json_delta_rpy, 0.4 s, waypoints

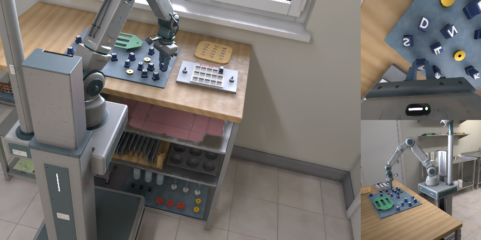R 477 -205 44, -1 0 -100, 65 76 0, 20. Base. Camera -948 -418 971, 76 5 -65, 17 -98 11

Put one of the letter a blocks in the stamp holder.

{"arm": {"position": {"x": 1.9, "y": -6.1, "z": 45.2}, "rotation": {"roll": -0.5, "pitch": -0.3, "yaw": 10.5}, "grip": 0.00}}
